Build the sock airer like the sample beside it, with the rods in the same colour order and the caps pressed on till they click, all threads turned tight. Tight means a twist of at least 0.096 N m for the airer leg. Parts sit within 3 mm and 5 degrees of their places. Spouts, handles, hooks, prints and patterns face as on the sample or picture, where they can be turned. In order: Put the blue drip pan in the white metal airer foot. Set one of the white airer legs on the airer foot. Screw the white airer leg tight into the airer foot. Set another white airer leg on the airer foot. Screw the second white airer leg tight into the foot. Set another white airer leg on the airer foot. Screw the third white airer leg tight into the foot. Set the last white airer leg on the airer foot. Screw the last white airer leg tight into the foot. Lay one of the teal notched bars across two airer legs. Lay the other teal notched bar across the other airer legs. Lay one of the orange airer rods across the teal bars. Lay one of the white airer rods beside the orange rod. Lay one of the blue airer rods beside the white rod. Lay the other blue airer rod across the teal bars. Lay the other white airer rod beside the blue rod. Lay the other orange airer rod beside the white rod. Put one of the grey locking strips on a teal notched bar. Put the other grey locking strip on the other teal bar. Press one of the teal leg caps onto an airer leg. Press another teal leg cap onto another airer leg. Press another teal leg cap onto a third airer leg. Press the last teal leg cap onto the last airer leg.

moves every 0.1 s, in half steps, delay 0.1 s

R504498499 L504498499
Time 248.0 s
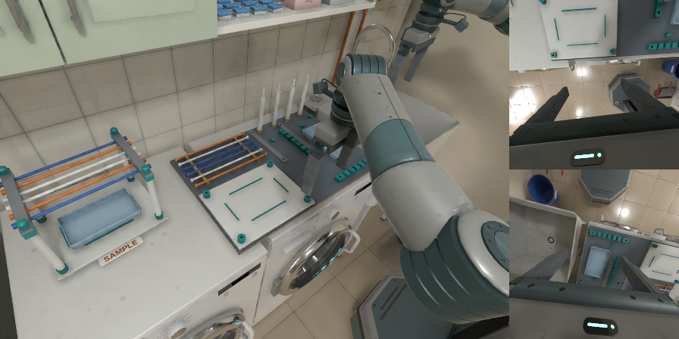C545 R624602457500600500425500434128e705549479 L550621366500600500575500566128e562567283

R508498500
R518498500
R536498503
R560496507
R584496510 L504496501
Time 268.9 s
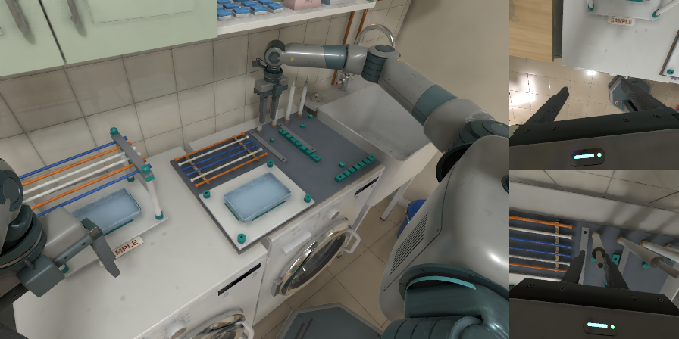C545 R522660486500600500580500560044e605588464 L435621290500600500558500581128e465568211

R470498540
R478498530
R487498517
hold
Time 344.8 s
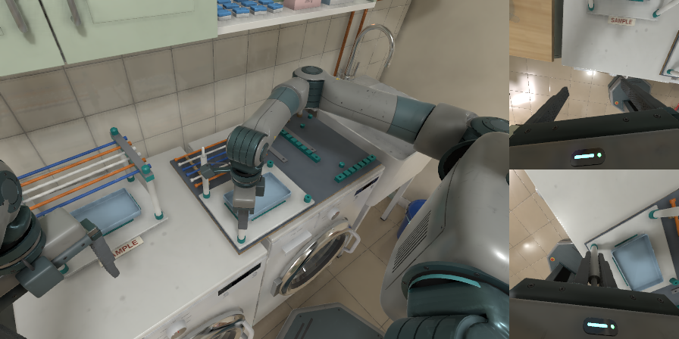C545 R502657356501600500524500597017e546594429 L435621290500600500558500581128e465566211

R498500501499654504500
R498500501501654504500
R498500501501646504500
R500500502501608502500
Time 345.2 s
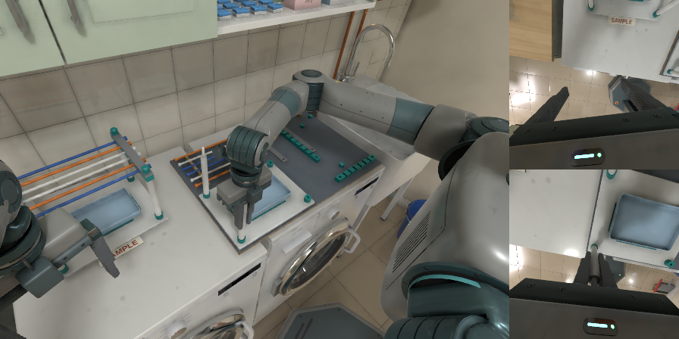C545 R502657356500600499588500547017e546596429 L435621289500600500558500581128e465566211

R500500502
R500500502501526502500
hold
hold
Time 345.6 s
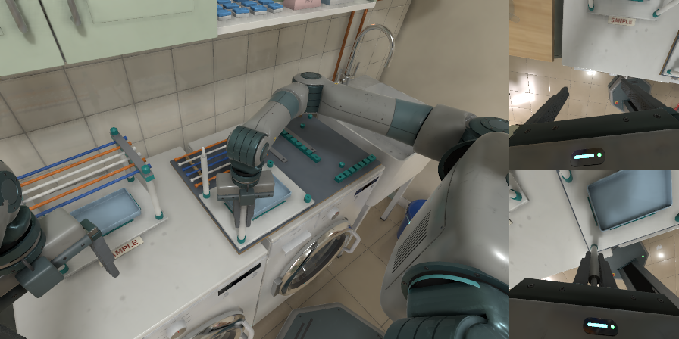C545 R502657356500600499599500513017e546597428 L435621290500600500558500581128e465566211

hold
R500500502501454502510
R500500502501406502500
R501500502501368502500
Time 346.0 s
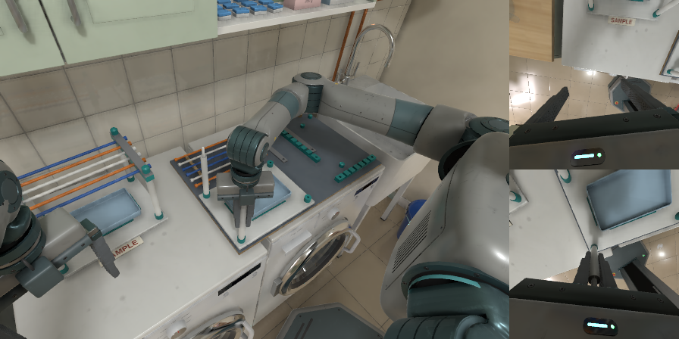C545 R501658356500600499598500522027e546597429 L435621290500600500558500581128e465566211

R504498501501354502500
R504498501501350502500
R502498500501348502500
R502498500501346502500
